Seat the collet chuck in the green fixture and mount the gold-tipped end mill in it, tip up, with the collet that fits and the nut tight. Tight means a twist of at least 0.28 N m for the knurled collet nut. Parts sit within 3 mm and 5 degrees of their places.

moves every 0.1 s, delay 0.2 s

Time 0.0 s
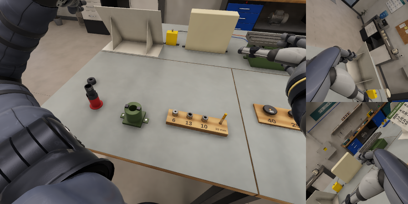C546 R564538332466512593594494535096t515488623i521606624m504606625r487607622l472604602e611584249 L457520385549513586586475455096t515512623i521394624m504394625r487393622l472396602e398561329

hold
R500498500 L500497500
R500492500e500492500 L500492500e500492500
R500484500e500483499 L500484499e500484500
R500477499e500477500 L500477499e500478500
R500473499e500475502 L500473499e500473500
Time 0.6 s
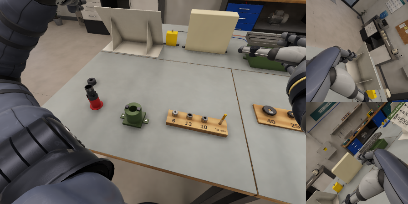C546 R564538332466512593594494535096t515488623i521606624m504606625r487607622l472604602e611585249 L457520385549513586586475455096t515512623i521394624m504394625r487393622l472396602e398562329

R500473500e500476502 L500474500e500473500
R500476500e500477501 L500476500e500476500
R500479500e500479500 L500479500e500479500
R500480499e500480500 L500480500e500480500
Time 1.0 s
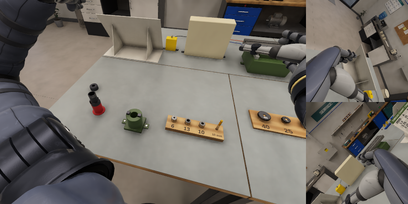C546 R564537333466512593594494535096t515488623i521606624m504606625r487607622l472604602e611584249 L457518385549513586586475455096t515512623i521394624m504394625r487393622l472396602e398561329

R500480499e500481500 L500480500e500480500
R500480500e500481500 L500480500e500481500
R500484500e500482498 L500484499e501485500
R500492500e501489496 L500492499e501493500
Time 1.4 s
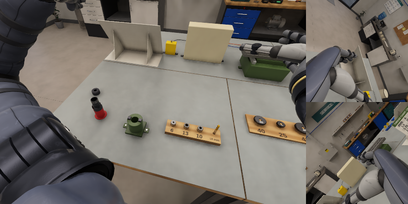C546 R564537332466512593594494535096t515488623i521606624m504606625r487607622l472604602e611584250 L457518385549513586586475455096t515512623i521394624m504394625r487393622l472396602e398560329

hold
hold
hold
hold
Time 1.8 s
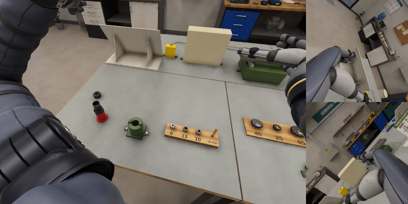C546 R564539332466512593594494535096t515488623i521606624m504606625r487607622l472604602e611584249 L457520385549513586586475455096t515512623i521394624m504394625r487393622l472396602e398562329

L500499500
B494500506
B481500518
B465499534
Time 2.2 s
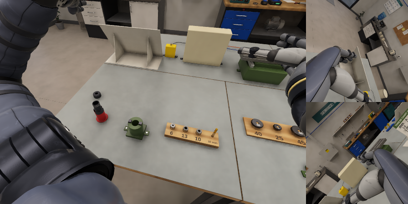C546 R564539332466512593594494535096t515488623i521606624m504606625r487607622l472604602e611584249 L457520385549513586586475455096t515512623i521394624m504394625r487393622l472396602e398561329

R493496495 L492497494 B454498545
B449498550
L495498495 B451498546
B460499537
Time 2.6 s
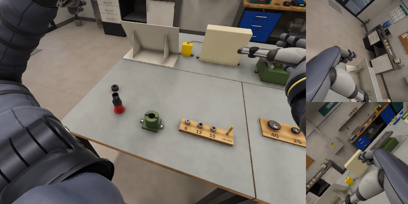C546 R564539333466512593593494535096t515488623i521606624m504606625r487607622l472604602e614584248 L457520385549514586586475456096t515512623i521394624m504394625r487393622l472396602e401561333

B475499523
R507503504 L508501505
R506503504 L507502505
hold
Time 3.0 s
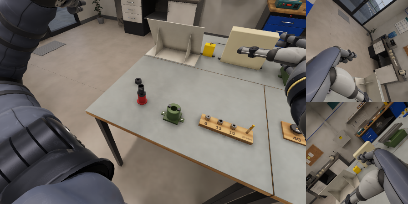C546 R564538333466512593594494535096t515488623i521606624m504606625r487607622l472604602e613584250 L457520385549513586586475455096t515512623i521394624m504394625r487393622l472396602e400562331

L501500501
hold
hold
hold
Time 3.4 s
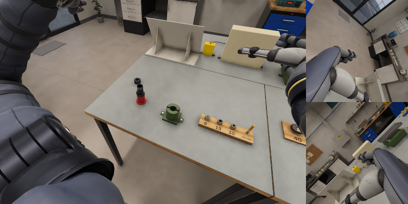C546 R564539332466512593594494535096t515488623i521606624m504606625r487607622l472604602e611584248 L457520385549514586586475455096t515512623i521394624m504394625r487393622l472396602e397561329

hold
hold
hold
hold
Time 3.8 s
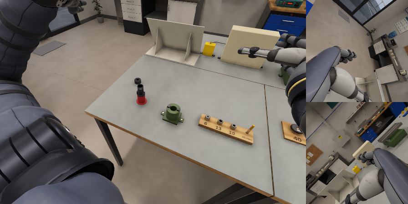C546 R564539332466512593594494535096t515488623i521606624m504606625r487607622l472604602e611584248 L457520385549514586586475455096t515512623i521394624m504394625r487393622l472396602e398561329

Li501500500r500505501
Lm501500500r500528499l501515506
Li502500500m502500500r501560478l505546502
Lr502560452l507564478
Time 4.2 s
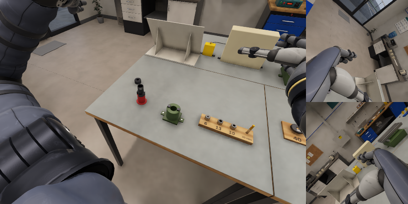C546 R564539332466512593594494535096t515488623i521606624m504606625r487607622l472604602e612584249 L457520385549513586586475455096t515512623i521394624m504394625r487394622l472396602e398561329

Lr503536447l506549454
Lr502509465l503521458
Ll500500478
Ll500499493
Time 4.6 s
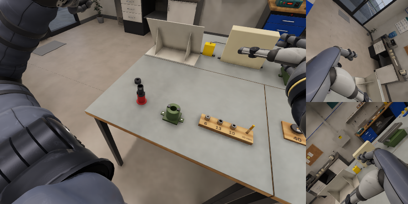C546 R564539332466512593594494535096t515488623i521606624m504606625r487607622l472604602e611584249 L457520385549513586586475455096t515512623i523394624m506394625r490460573l478463574e398561329

Lr500500499l500499497
Ri498500500m500487500r500495501 Ll501500498
Ri496500500m500461491r500472499l501485506
Ri495500500m501443468r501440477l505454502 Ll501500499
Rm502452453r502440452l507436478
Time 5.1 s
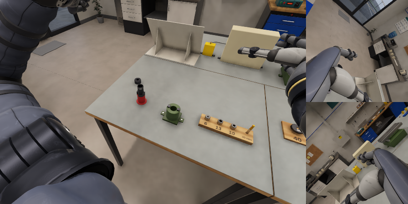C546 R564539332466512593594494535096t515488623i521606624m504604625r487606622l472604602e611584249 L457520385549513586586475455096t515512623i523394624m506394625r490460566l478461561e398561329

Ri498500500m502476459r504464447l506451454
Rm501494478r502491466l504479458
Rl501499476
Rr500501497l501501495
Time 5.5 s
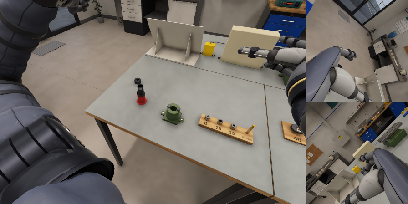C546 R564539332466512593594494535072t515488623i516604624m505546588r490542589l477547595e611584249 L457520385549513586586475455096t515512623i523394624m506394625r490460566l479461560e398561329

R502503500499501500500t500506501i499494501l501501497 L502503500499501501500t500494501i501510501m500507500
R507512501496503500500t500512501i499489501r500500499 L506512501498502503500t500488501i501515501m500512500
R513523502493506501500t500512501i500488501 L511523502496504506500i500514501m500512500
R520532503490510502500t500513500i500487500l500500499e501506495 L516533504493505509500t500487500i500511500m500512500
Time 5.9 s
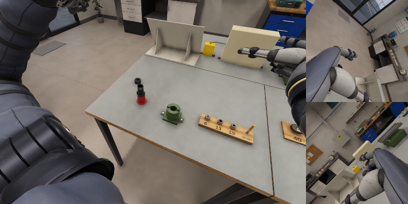C546 R564539332466513593594494534070t515489623i515604624m506544575r490540567l479538562e611584249 L457521385549514586586475455096t515511623i523397625m506395625r490460566l479461560e398562329

R524538504487512502500t500513500i500487500e501506495 L520539504492506511500t500488500i500505500m500512500
R525542504486512501500t500506500i500497500e499507495 L521542504491507512500t500493500i500504500m500505500
R523544504486512501500t500517499i501484499m500500498r500500499l500500498e498509496 L520544504491508512500t500495500i500503500m500505500
R521544504486512502500t500504500i500496500m500500499r500501500l501500500e496508499 L518546504490508512500t500493500i500504500r500500499
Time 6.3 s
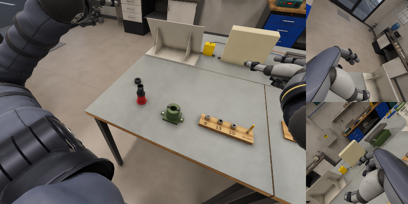C546 R572552334478525594597500522045t515505624i515587625m506544575r490540566l479539560e612587246 L464534386552527581585481451068t515495624i524413626m506411625r490460566l479461560e398565329

R519545504485513502500t500516499i501482499m500500498r500500499l500500499e494509502 L516547504490508512500t500499500i500501500m500502500r500500499
R518546504485513502500t500497500i500504500m500500501r500500501l500500501e493509503 L515546504491508512500r500499500
R516547504486512502500i500504500e492510503 L513547503491507512500t500502500r500500501
R514548504486512501500e490511505 L512547503491507512500
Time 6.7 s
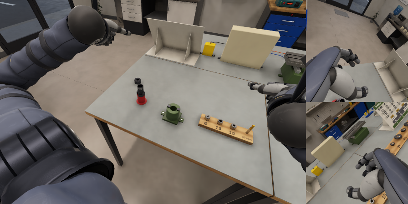C546 R581569335492542590600505507030t515516624i515577625m506544574r490540566l479539559e610591245 L471552388554545571582488445058t515489624i524416626m506415625r490460566l479461560e398567328

R512548503486512501500e488511507 L511548502491508512500
R510549503486513502500e486511508 L509548502491508512500
R509549503486513502500e485510509 L508548503490507512500
R507550503486512502500e484510510 L508549503490507511500
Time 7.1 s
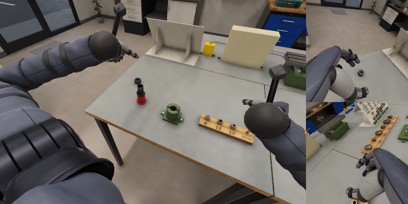C546 R589593337508562578599507485034t515513624i515580625m506544574r490540566l478539560e606596247 L477576388551565556576495436060t515490624i524416626m506416625r490460566l479461560e397565328

R507549503486512502500e482510512 L507548503491507511500
R506547503486512501500e481509512 L506545502492507511500
R504542502488510501500e482507512 L505539501493506510500
R503531502491508501500 L504530501494505507500
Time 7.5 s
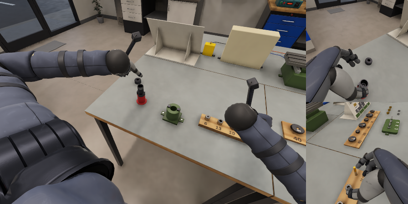C546 R593615337519577561594504465034t515513624i515580625m506544574r490540566l478539560e599600251 L480597389544580541570499428060t515490624i524416626m506416625r490460566l479461560e400552332

R502519501495505501500 L502518500496503505500
R500508500 L500507500
R500502499 L500501499
R500500499500500500500
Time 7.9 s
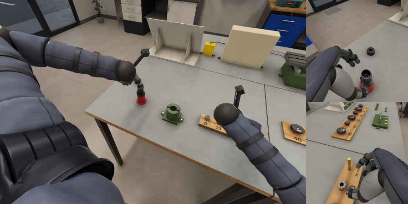C546 R595630337524585547589500454034t515513624i515580625m506544574r490540566l478539560e593603255 L481611389536588531565500424060t515490624i524416626m506416625r490460566l479461560e408540337

hold
hold
L501504505t500497500i500502500m500503500
L502508509t500495500i500504500m500505500
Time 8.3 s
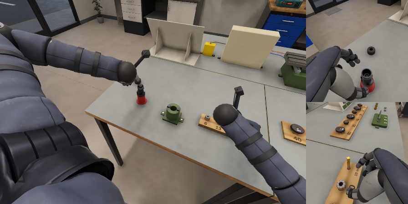C546 R595630337525585547589500454034t515513624i515580625m506544574r490540566l478539560e593603255 L482612389536588531564500424060t515490624i524416626m506416625r490460566l479461560e409539338

R500499500 L503513512t500495500i500504500
L503517513t500495500i500505500m501505500
L504519510499500500500t500496500i500505500m501505500
L504518506t500496500i500505500m500505500
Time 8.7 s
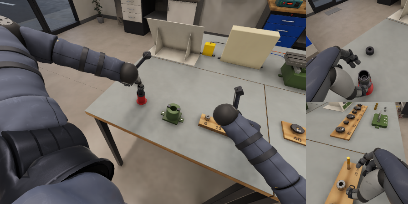C546 R595630337525585547589500454034t515513624i515580625m506544574r490540566l478539560e593603255 L483616393536588531564500424051t515486624i524419626m506420625r490460566l479461560e412538340

L502515502t500496500i500506500m500505500
L501510500i500506500m500505500
L500506500t500496500i500506500m500505500
Lt500496500i500506500m500505500
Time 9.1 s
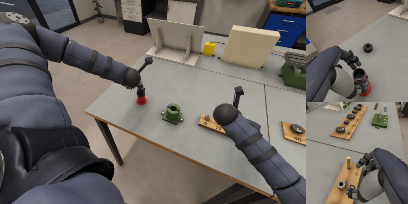C546 R595630337525585547589500454034t515513624i515580625m506544574r490540566l478539560e592603255 L484623396536588530564500423040t515481624i524426626m506426625r490460566l479461560e418537344

Lt500496500i500506500m500505500
L500500500t500496500i500506500m500505500
Lt500496500i500506500m500505500
Lt500499500i500501500m500500499
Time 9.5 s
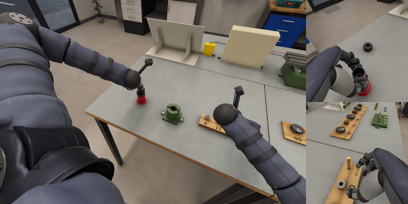C546 R595630337525585547589500454034t515513624i515580625m506544574r490540566l478539560e593603255 L484624396536588530564500423030t515477624i524433626m506432625r490460566l479461560e419538344

L500498499t500493498i499505498m500504498r500500499l500500499
L501489499t501484496i499508497m500507497r500500497l500500497
L501477499500501500500t501479494i498512496m499511496l501500497
L503468498501503500500t502479494r500500497
L506465495501507500500t503480494m499512496r500500497l501499497
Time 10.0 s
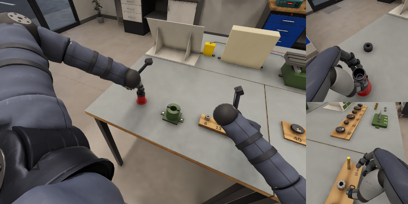C546 R595630337524585547589500454034t515513624i515580625m506544574r490540566l478539560e593603255 L484623395536588530564500423026t515475624i524435625m506434625r490460565l479461559e418537344

L513472491500512500500t501492498i500504499r500500497
L520478487500517500500i500504500m500503500r500500497
L526483484500519500500t498510505i501497503m501497504r500500505l500501505
L529486481500519500500t499509505i501498503m501497504
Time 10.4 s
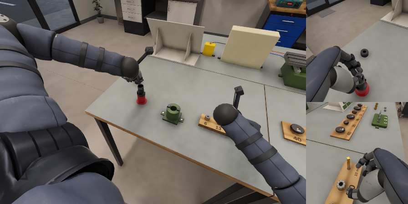C546 R595630338525585547589500454034t515513624i515580625m506544574r490540566l478539560e593603256 L487610394539588527556500417000t517456619i522445622m505445621r490460561l479460555e412536340

L531489480500519500500t499506504i501500502m501499503
L531492480500519500500t500499502i501504501m500503501
L531496480499519500500t500496500i500506499m500505500
L531498480499519499500t500495500i500505499m500505500
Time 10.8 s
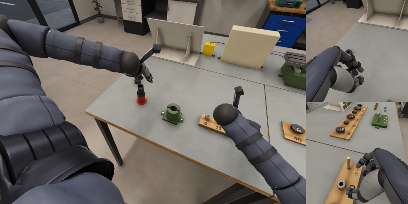C546 R595630337525585547589500454034t515513624i515580625m506544574r490540566l478539560e593603255 L499603386544588515531500405006t515464624i524443626m506443625r490460566l479461560e411534338

L532499480500520499500m500501499
L532500480500520500500t501491497i499505499m500503498r500500498l500500499
L530502481500518500500t502483493i497509497m499507496r500500497l500500497
L528505483500517499500t502479491i497511496m499510496r500500497l501500497
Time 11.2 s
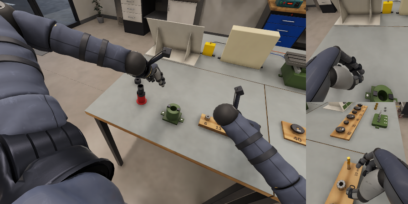C546 R595630337525585547589500454034t515513624i515580625m506544574r490540566l478539560e593603255 L511602378547588503507500400000t515460624i524449625m506448625r490460566l479461560e417530340

L521506487500513499500t501489496i498507497m499505498r500500497l501499497
L514505491500509500500t501499499i499502499m500500501r500500497l501499497
L507503495500505500500i499500500r500500497
Lt500499499r500500497l500500498
